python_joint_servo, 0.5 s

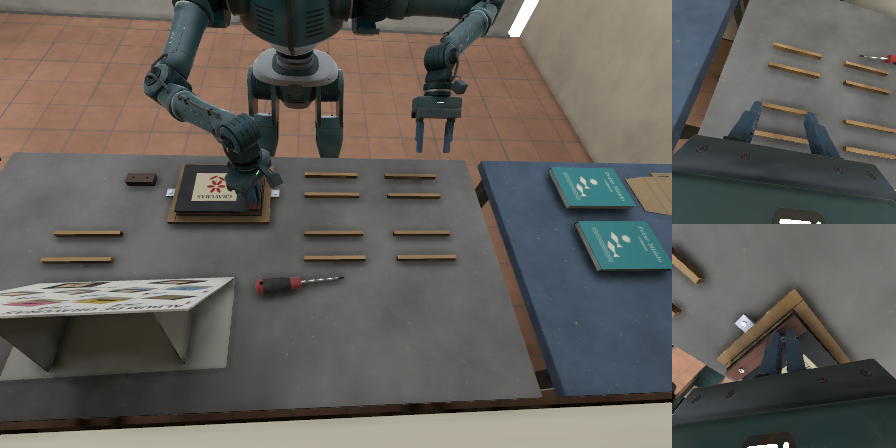R joints 71 14 -62 70 63 -105 165, 551 -84 916, 0 -2 -100, 88 -47 1, 8. L joints 83 91 -84 131 55 -56 -130, 454 366 999, 71 1 -71, 0 -100 -1, 60. Torso joints 379. Base. Camera 1033 54 1583, -51 8 -85, 4 100 7
right.servo_j([1.231, 0.241, -1.079, 1.215, 1.097, -1.825, 2.887])
right.gripper.move(0.008)
left.servo_j([1.441, 1.592, -1.473, 2.284, 0.965, -0.983, -2.262])
left.gripper.move(0.060)
torso.move(0.379)
base.move(0.000, 0.000, 0.000)

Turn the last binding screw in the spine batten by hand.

right.servo_j([1.275, 0.264, -1.161, 1.220, 1.172, -1.774, 2.190])
right.gripper.move(0.023)
left.servo_j([1.442, 1.592, -1.472, 2.284, 0.967, -0.985, -2.263])
